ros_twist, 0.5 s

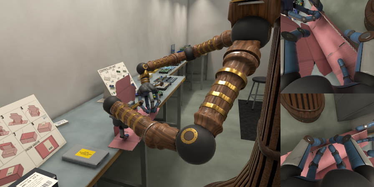R 574 16 872, -37 39 -85, 75 66 -2, 16, tips 0 -17 177, 21 1 176, 0 19 177, -19 2 177. L 617 203 873, 15 -75 -65, -99 -11 -9, 150, tips 0 85 179, 85 0 179, 0 -85 179, -75 0 178. Base. Camera 98 1080 1362, 44 -85 -31, -89 -45 -4

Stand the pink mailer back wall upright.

right_twist: {linear: {x: 0.009, y: -0.022, z: 0.084}, angular: {x: -0.01, y: -0.06, z: -0.08}}
right_gripper: {position: 0.039}
right_thumb: {thumb_x: 0.000, thumb_y: -0.017, thumb_z: 0.002}
right_index: {index_x: 0.024, index_y: -0.005, index_z: 0.004}
right_middle: {middle_x: 0.000, middle_y: 0.021, middle_z: 0.001}
right_ring: {ring_x: -0.022, ring_y: 0.001, ring_z: 0.001}
left_twist: {linear: {x: 0.000, y: 0.000, z: 0.000}, angular: {x: 0.00, y: 0.00, z: 0.00}}
left_gripper: {position: 0.150}
left_thumb: {thumb_x: 0.000, thumb_y: 0.000, thumb_z: 0.000}
left_index: {index_x: 0.000, index_y: 0.000, index_z: 0.000}
left_middle: {middle_x: 0.000, middle_y: 0.000, middle_z: 0.000}
left_ring: {ring_x: 0.000, ring_y: 0.000, ring_z: 0.000}
cmd_vel: {linear: {x: 0.000, y: 0.000}, angular: {z: 0.000}}
